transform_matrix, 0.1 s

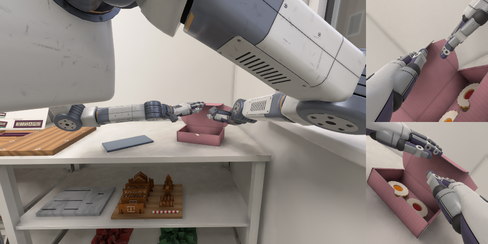R 615 -76 76, 22 40 -89, 67 60 44, 29, tips 56 104 74, 26 141 101, 5 153 102, -18 143 100, -39 121 88. L 626 61 103, 67 -8 -74, -70 26 -66, 29, tips 55 -104 74, 27 -144 97, 4 -152 102, -18 -144 99, -39 -122 86. Base. Camera -64 -407 305, 77 59 -24, 60 -80 -1
right matrix: -0.710 0.668 0.225 0.615 0.692 0.601 0.400 -0.076 0.132 0.440 -0.888 0.076; gripper: 0.029; thumb: 0.056 0.104 0.074; index: 0.026 0.141 0.101; middle: 0.005 0.153 0.102; ring: -0.018 0.143 0.100; little: -0.039 0.121 0.088
left matrix: -0.247 -0.701 0.670 0.626 -0.962 0.260 -0.083 0.061 -0.116 -0.665 -0.738 0.103; gripper: 0.029; thumb: 0.055 -0.104 0.074; index: 0.027 -0.144 0.097; middle: 0.004 -0.152 0.102; ring: -0.018 -0.144 0.099; little: -0.039 -0.122 0.086
base: 0.000 0.000 0.000

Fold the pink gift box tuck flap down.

right matrix: -0.638 0.756 0.151 0.600 0.726 0.524 0.445 -0.097 0.257 0.393 -0.883 0.084; index: 0.027 0.143 0.097; middle: 0.005 0.154 0.102; ring: -0.018 0.146 0.096; little: -0.040 0.123 0.086
left matrix: -0.245 -0.708 0.663 0.628 -0.964 0.254 -0.085 0.062 -0.108 -0.660 -0.744 0.091; thumb: 0.055 -0.104 0.075; index: 0.026 -0.143 0.097; middle: 0.004 -0.153 0.102; ring: -0.018 -0.144 0.097; little: -0.041 -0.118 0.090
